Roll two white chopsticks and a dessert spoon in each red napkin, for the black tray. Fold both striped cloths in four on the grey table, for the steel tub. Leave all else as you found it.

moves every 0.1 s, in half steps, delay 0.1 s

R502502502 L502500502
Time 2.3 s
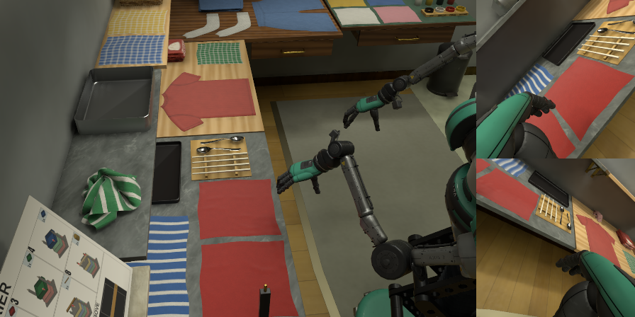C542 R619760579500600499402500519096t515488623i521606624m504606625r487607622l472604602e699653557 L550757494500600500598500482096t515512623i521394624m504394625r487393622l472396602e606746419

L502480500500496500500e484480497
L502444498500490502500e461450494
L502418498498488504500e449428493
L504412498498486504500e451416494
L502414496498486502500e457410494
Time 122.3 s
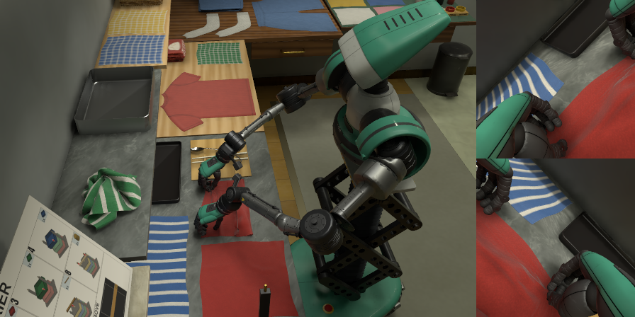C542 R476805541501600500404501471000t516543623i521556625m504554624r488551622l473553609e557750614 L476804493500600501599500488020t515470624i521435625m504434625r487435622l473434609e561732430

Lt499500500i500499500m500499500r500500499l499500500
Lt500496499i500501500m500501500r500502500l500502500
Lt500503501i500498501m500500501r500499500l500499500
Li500497501m500498501r500501500l500501500
Lt501495499i500501500m500500501r500501500l500501500
Lt500502501i500499501m500501501r500499500l500499500
Lt500499500m500499500r500501500l500501500
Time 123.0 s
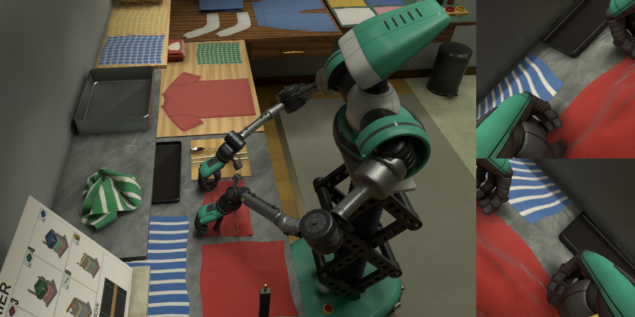C542 R476805541501600500404501471000t516543622i521556625m504554624r488551622l473553609e557750614 L476804493501600501599500488016t515466623i521436624m504435625r487437622l472435609e561732430

Lt500495499i500502500m500501500r500502500l500502500
Lt500501500i500499500m500499500r500501500l500501500
Lt500497499i500501500m500501500r500502500l501502500
Lt500504501i500500501m500501501r500499500l501499500
Lt500501501i500499501m500499501r500501500l500501500
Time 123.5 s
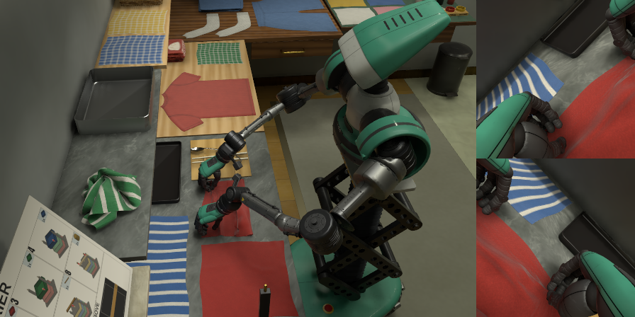C542 R476805541501600500404501471000t516543622i521556625m504554624r488551622l473553609e557750614 L476804493500600501599500488014t515465623i521437625m504436625r487439622l473437609e561732430

Lt500495499i500502500m500501500
Lt500501500i500501500m500501500r500499500l500499500
Lt500498500i500502500r500503500l500503500
Lt500496499i500503499m500502500
Lt500501501i500502501m500503501r500501500l500501500
Lt500498499i500501500m500501500r500502500l500502500
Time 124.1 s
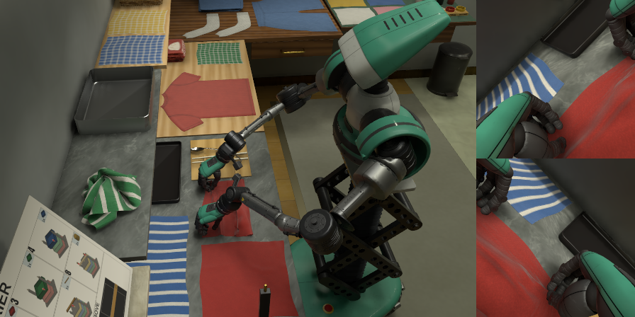C542 R476805541501600500404501471000t516543622i521556625m504554624r488551622l473553609e557750614 L476804493500600501599500488010t515464624i521439625m504438625r487441622l472439609e561732430

Lt500504501i500499501m500500501r500498500l500498500
Lt500501500i500499500r500503500l500503500
Lt500496499i500502500m500501500r500503500l500503500
Lt500501501i500499501m500500501r500501500l500501500
Lt500496499i500501500m500501500r500502500l500501500
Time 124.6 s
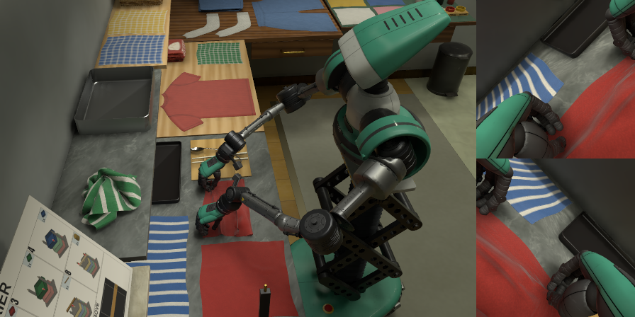C542 R476805541501600500404501471000t516543622i521556625m504554624r488551622l473553609e557750614 L476804493501600501599500488007t515463623i521442625m504440625r487443622l472442610e561732430

Lt500502501r500498500l500498500
Lt500498500i500501500r500502500l500502500
Lt500495499i500503500m500501500r500502500
Lt500500501i500501501m500503501r500501500l501501500
Lt500497499i501500500m500501500r500502500l501502500
Lt501492498i500503499m500502500r500502500l500502500
Lt501489496i500504498m500502499r500503500l500503500
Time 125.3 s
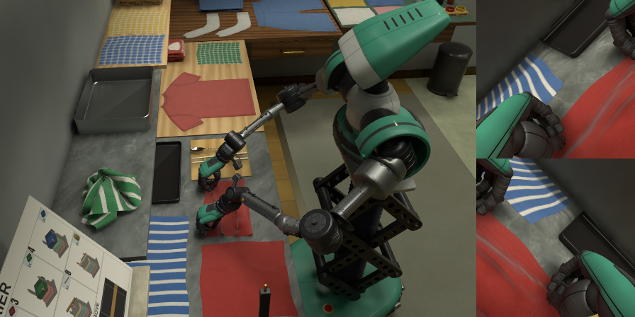C542 R476805541501600500404501471000t516543622i521556625m504554624r488551622l473553609e557750614 L476804493501600501599499488002t515461624i521445625m504444625r487445622l473442610e561732430

Lt501488495i499506498m500503499
L504510498t501490496
hold
L504510498
hold
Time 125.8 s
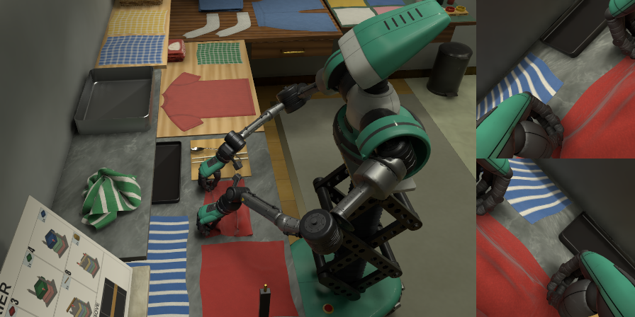C542 R476805541501600500404501471000t516543622i521556625m504554624r488551622l473553609e557750614 L476804493501600501599499488000t515455622i521446624m504445624r487448622l473445610e561732430

hold
hold
L504502498t502493498i500504499
L504496498t501500500i500501500m500498501r500497500l500497500
L502490498t501508502i500497501m500496502r500494500l500495500
L502484500t500511502i500496500m500496501r500493500l500494500
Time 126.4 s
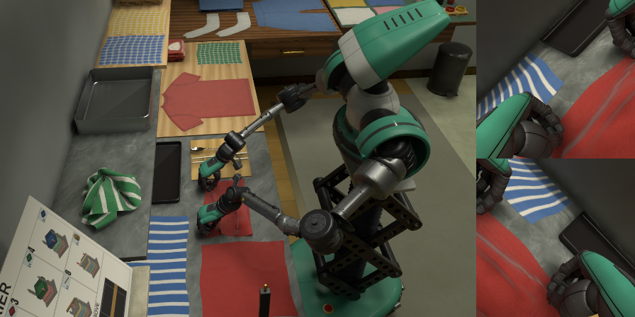C542 R476805541501600500404501471000t516543623i521556625m504554624r488551622l473553609e557750614 L476803493501600500599499488000t515456622i521445625m504444624r487445622l473443609e561731430

L502484502t500510502i500495501m500495501r500494500l500494500
L502486500m500498500r500497500l500497500
L504492500t500506500i500495500m500496500r500496500l500495500
L508498499498500500500t500503500i500498500m500498500r500498500l500498500
L510502499t500505500i500495500m500495500r500495500l500495500
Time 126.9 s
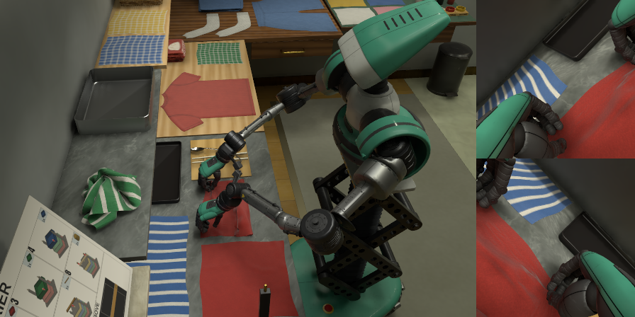C542 R476805541501600500404501471000t516543622i521556625m504554624r488551622l473553609e557750614 L477799493501600500599499488013t515467624i521439625m504439625r487438622l472436610e561730429

L510504499500500502500t500502500i500498500m500497500r500497500l500498500
L510502501t500506500i500494500m500494500r500494500l500494500
L512502501t500502500i500498500m500498500r500498500l500498500
L510502501t500506500i500494500m500494500r500494500l500494500
L510504499498500502500t500502500i500498500m500498500r500498500l500498500
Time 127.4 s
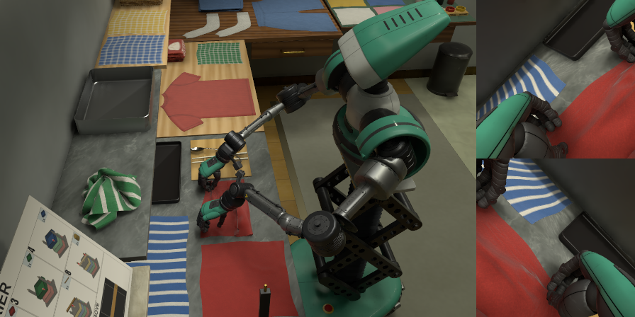C542 R476805541501600500404501471000t516543622i521556625m504554624r488551622l473553609e557750614 L479799493500600500599500488024t515473624i521433625m504433625r487433622l472431610e562730428

L510502499t500507500i500494500m500494500r500494500l500494500
L510504499
L506508499
L504514500
L502518502
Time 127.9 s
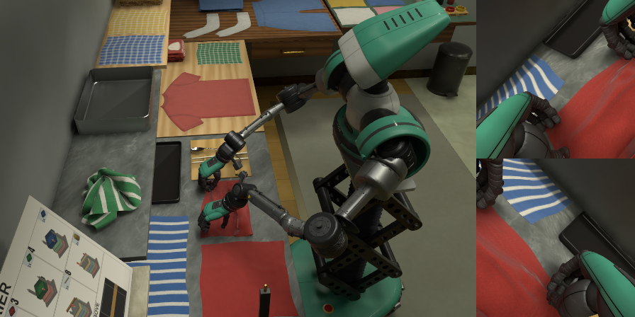C542 R476805541501600500404501471000t516543622i521556625m504554624r488551622l473553609e557750614 L481801492499600499599501488038t514480624i521427625m504427625r487426622l472425610e563731427

L502518502
L502512502
L502506500
hold
hold
hold
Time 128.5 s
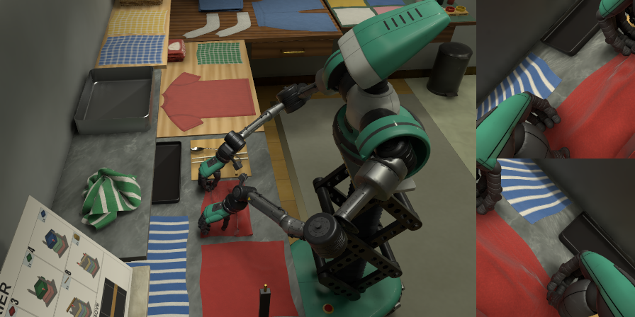C542 R476805541501600500404501471000t516543622i521556625m504554624r488551622l473553609e557750614 L481803493499600499599501488038t514480624i521427625m504427625r487426622l472425610e563732428

L502504500
L502506500
L502508500
L502510500
L502510500
hold
